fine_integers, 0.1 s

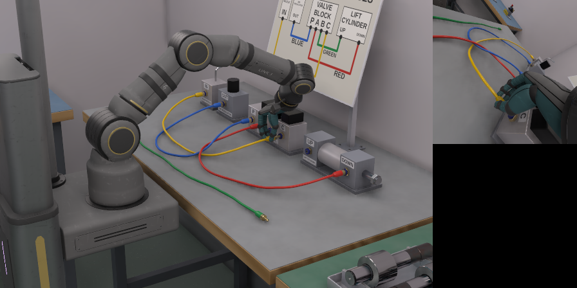R 528 56 913, 0 0 -100, -12 99 0, 7, tips 13 28 104, 20 48 105, 3 47 105. Base. Camera -464 -1398 1617, 46 80 -38, 87 -50 -1
52814,5629,91344,-1896,31338,11,685,1336,2797,10414,2016,4760,10513,317,4722,10507,0,0,0

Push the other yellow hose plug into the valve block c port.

53519,5593,91315,-1898,31337,-7,0,1544,5167,9411,1760,3554,10013,447,3642,9968,0,-3,0
